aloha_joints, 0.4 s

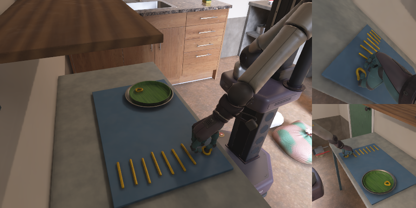R joints -75 40 -48 117 18 7 30, 473 218 16, 0 0 -100, 99 -11 0, 9, tips 18 29 107, 18 63 108, 7 43 74, -10 40 66, -21 39 60. Torso joints 554. Base. Camera 842 590 586, -36 -73 -59, -90 44 -1
[-1.314, 0.698, -0.846, 2.038, 0.316, 0.127, 0.526, 0.09, 0.018, 0.029, 0.107, 0.018, 0.063, 0.108, 0.007, 0.043, 0.074, -0.010, 0.040, 0.066, -0.021, 0.039, 0.060, 0.554, 0.000, 0.000, 0.000]

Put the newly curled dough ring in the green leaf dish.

[-1.300, 0.709, -0.827, 2.039, 0.321, 0.110, 0.527, 0.06, 0.018, 0.031, 0.106, 0.018, 0.061, 0.108, 0.006, 0.043, 0.074, -0.010, 0.040, 0.065, -0.021, 0.039, 0.059, 0.554, 0.000, 0.000, 0.000]
